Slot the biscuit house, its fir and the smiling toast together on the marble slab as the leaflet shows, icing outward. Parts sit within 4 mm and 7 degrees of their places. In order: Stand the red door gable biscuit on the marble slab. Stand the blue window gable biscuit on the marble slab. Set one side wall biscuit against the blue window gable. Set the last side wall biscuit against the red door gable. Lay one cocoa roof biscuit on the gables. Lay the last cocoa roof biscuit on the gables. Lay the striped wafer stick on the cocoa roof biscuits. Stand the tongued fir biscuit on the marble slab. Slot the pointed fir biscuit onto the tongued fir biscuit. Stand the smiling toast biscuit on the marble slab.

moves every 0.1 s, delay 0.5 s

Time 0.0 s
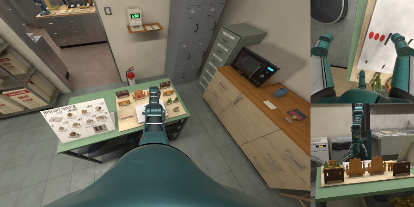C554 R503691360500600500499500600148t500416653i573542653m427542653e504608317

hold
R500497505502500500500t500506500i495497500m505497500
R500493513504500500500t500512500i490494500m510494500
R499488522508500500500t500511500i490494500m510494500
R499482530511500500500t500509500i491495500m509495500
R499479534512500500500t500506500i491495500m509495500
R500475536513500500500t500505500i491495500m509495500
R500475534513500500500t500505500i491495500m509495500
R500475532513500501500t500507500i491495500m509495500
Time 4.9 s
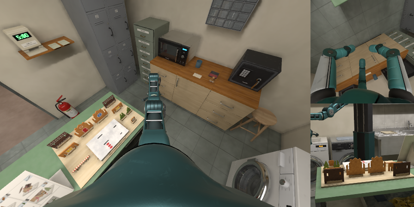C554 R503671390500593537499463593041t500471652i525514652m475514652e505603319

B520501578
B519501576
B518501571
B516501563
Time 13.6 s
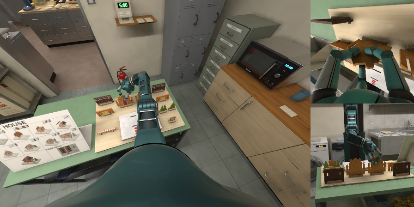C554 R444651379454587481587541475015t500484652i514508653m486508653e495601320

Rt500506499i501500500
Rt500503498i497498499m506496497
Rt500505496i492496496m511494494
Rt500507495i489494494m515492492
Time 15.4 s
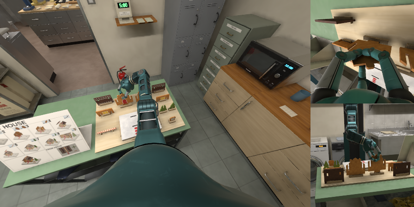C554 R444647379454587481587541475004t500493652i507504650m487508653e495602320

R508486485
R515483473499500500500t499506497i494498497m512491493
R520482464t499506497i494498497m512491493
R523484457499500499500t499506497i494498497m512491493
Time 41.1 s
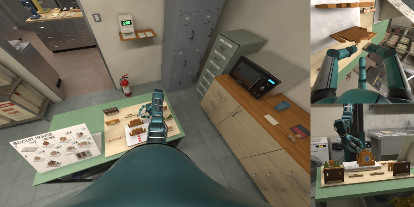C554 R473677358422563496441429539030t500476653i520512652m480511652e506625302

R460488510484533496500
R462488504483532496500
R463488497481531495500
R463488489480530495500
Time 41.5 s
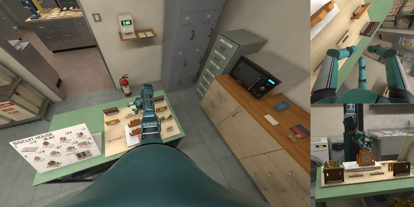C554 R455671373430568522464440572030t500476653i520512652m480511652e497620307

R464487482478529494500
R465487475477528493500
R466486470477527493500
R467486465477525493500
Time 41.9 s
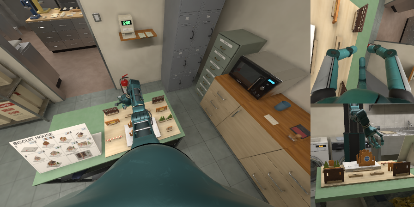C554 R439666378449578535502461592030t500476653i520512652m480511652e486613311

R472486467480520493500
R480488473484514494500
R489492483490509496500
R496496493
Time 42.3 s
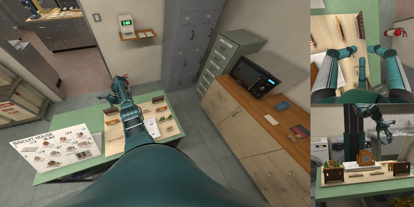C554 R423661371470592525540488591030t500476653i520512652m480511652e474605312

hold
R501501500
hold
hold
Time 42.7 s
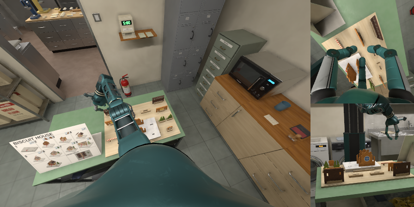C554 R411655356485599502566508574030t500476653i520512652m480511652e465599311

hold
R500502500
R500508500e500507501
R500514500e500514501
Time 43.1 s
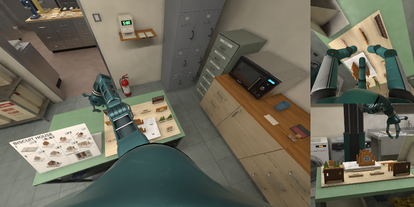C554 R410654355486599501568509573030t500476653i520512652m480511652e465599311

R500520500499500500500e500519501
R500524500e500521501
R500528500e500523500
R500526500e500523500
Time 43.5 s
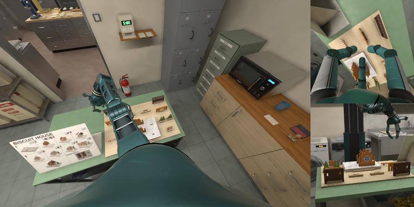C554 R411655355486599501568509573030t500476653i520512652m480511652e465599311

R500522500e500523500
R500522500e500523500
R500523500e500523500
R500524500e500523500
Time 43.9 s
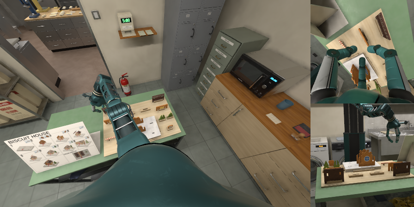C554 R411655355486599500568510573030t500476653i520512652m480511652e465600311

R500522500e500523499
R500521500e500523499
R500522500e500523500
R500523500e500523500
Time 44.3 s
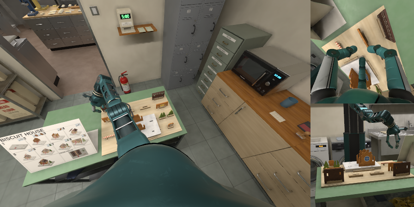C554 R410656355486599500568510573030t500476653i520512652m480511652e465599311

R500523500e500523500
R500522500e500523500
R500518500e500523499
R500513500e500520499
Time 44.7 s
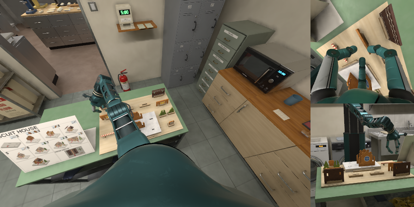C554 R410656355486599500568510573030t500476653i520512652m480511652e465599311

hold
hold
R500500500
hold
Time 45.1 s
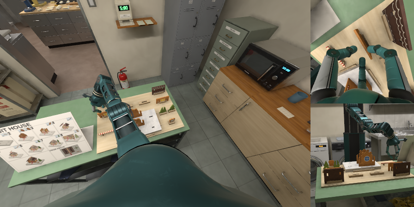C554 R410656355486599500568510573030t500476653i520512652m480511652e465599311

hold
R500509500
R499518500
R498520500
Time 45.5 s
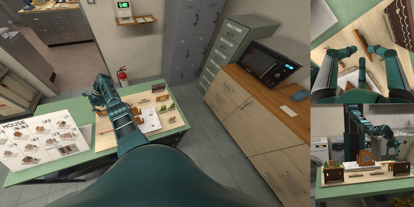C554 R410654355486599500568510573030t500476653i520512652m480511652e465599311

R498515500
R498509500
hold
R500500500
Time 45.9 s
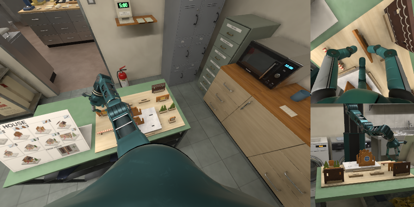C554 R410655355486599500568510573030t500476653i520512652m480511652e465599311

Rt500504500i498499500m502499500
Rt500506500i496498500m504498500
Rt500506500i496498500
Rt500506500i496497500m504498500
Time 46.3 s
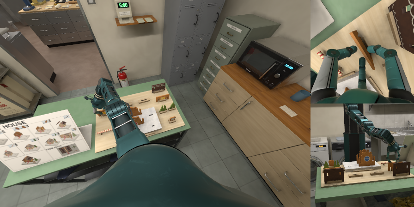C554 R410662355486599500568510573030t500476653i520512652m480511652e464596312

Rt500506500i496497500m504498500
Rt500506500i496497500m504498500
Rt500506500i495497500m504498500
Rt500506500i495497500m504498500
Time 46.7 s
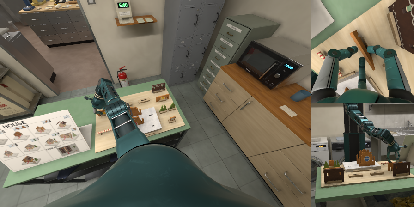C554 R409662355486599500568510573026t500480653i519511652m482511652e464596312

Rt500507499i500500499m504498500
Ri500500499m504497500
Rt500503499m505497500
Rm505497500
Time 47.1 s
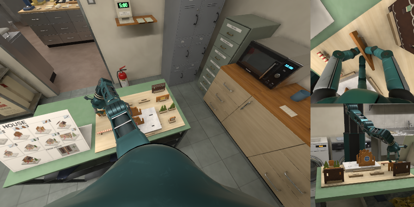C554 R409662355486599500568510573012t500488653i514508653m487508652e464596312

Rt500502499m503498499
Rt500506497i494496497m505497497
Rt500509496i489494495m509495494
Rt500511494i487492493m511494492
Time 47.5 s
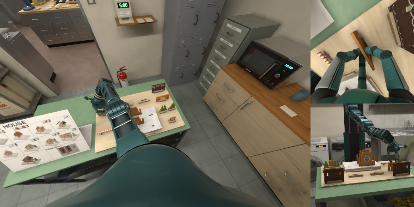C554 R409662355486599500568510573007t500493653i515509653m490506653e464596312

hold
hold
R500492500
R500485500
R500483500
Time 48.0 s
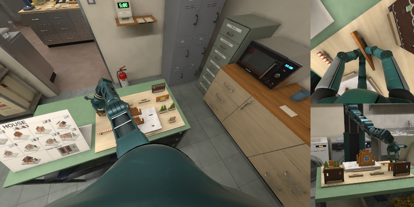C554 R410662355486599500568510573004t500493653i514508653m493504653e464596312

R500485500
R500491500
hold
hold
R506491498500507500500
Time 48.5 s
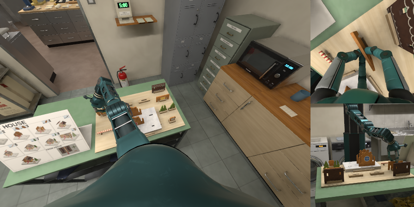C554 R409659355486599500568510573003t500494653i514508653m493504652e464597312

R513481496501514500500
R520476492501520500500
R524474490501524499500
R529474488500528499500
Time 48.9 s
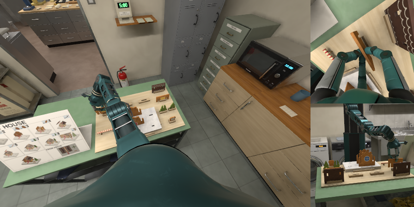C554 R409655355486599500568510573003t500494653i514508653m493504652e464598312

R533472485500532499500
R535473483500535500500
R534475482501536500500
R534478482501536500500
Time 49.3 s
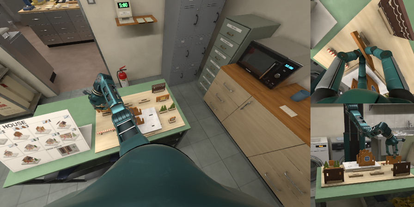C554 R414649353486599504579509560003t500494653i514508653m493504652e469609306

R532481483501535501500
R531484485501535502500
R529485487502535503500
R527491487501532502500
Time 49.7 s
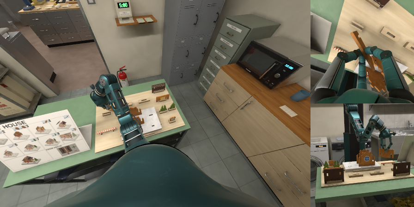C554 R428637347490599510598508519003t500494653i514508653m493504652e476621299

R526501486499526499500
R520510488497517497500
R510516494498508498500
R503515499
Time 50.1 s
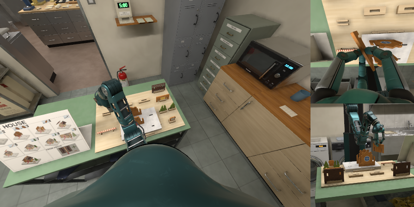C554 R442628340494598516594511468003t500494653i514508653m493504652e479628292

hold
hold
hold
hold
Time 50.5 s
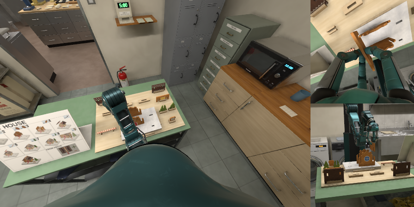C554 R452628335499599517575512435003t500494653i514508653m493504652e481632287

hold
R500500500
hold
hold
R500501500
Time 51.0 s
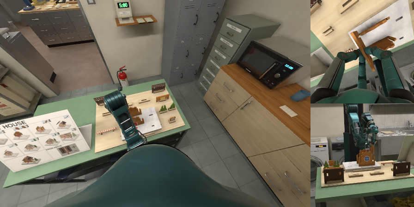C554 R453632334500599517574511434003t500494653i514508653m493504652e482634284

R500503501
R500504501
R500503501
R500503501
R501505500
R501505500
R500505500
R500505500
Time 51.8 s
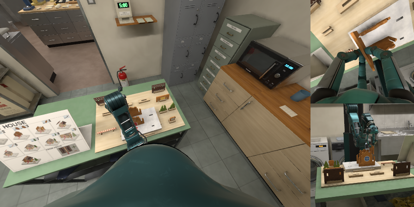C554 R453633335500599516574511434003t500494653i514508653m493504652e483634283

R500506499
R500506500
R500505500
R500505500
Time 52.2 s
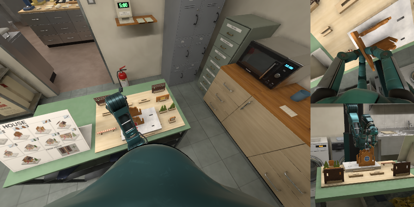C554 R453635335500599517574511434003t500494653i514508653m493504652e484635282

R500506500
R500506500
R500505500
R500505500
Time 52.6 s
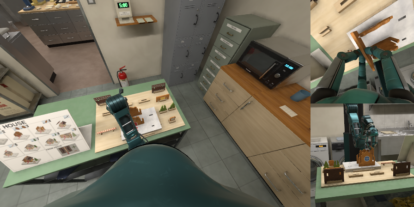C554 R453637335500599517574511434003t500494653i514508653m493504652e485636280

R500505500
R500505500
R500505500
R500506500
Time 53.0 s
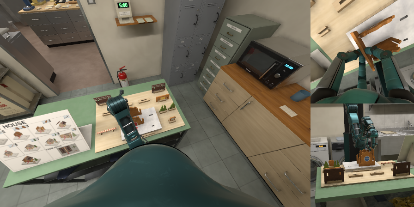C554 R453640335500599516574511434003t500494653i514508653m493504652e485637279

R500506500
R500505500
R500505500
R500505500
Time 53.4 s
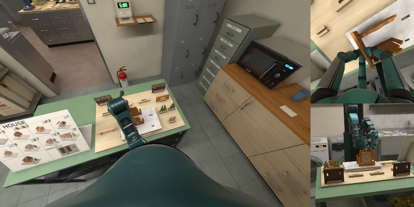C554 R453642335500599517574511434003t500494653i514508653m493504652e486638277

R500505500
R500505500
R500506500
R500506500
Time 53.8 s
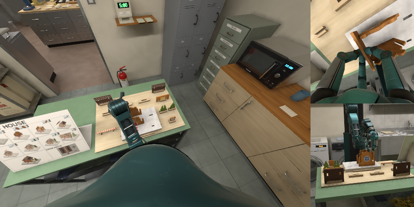C554 R453644335500599517574511434003t500494653i514508653m493504652e487639276

R500505500
R501505499
R501506499
R500505500
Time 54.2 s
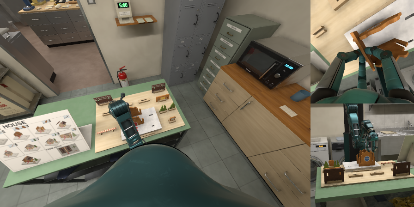C554 R453646335500599517574511434003t500494653i514508653m493504652e488639274

R500505500
R500505500
R500506500
R500505500
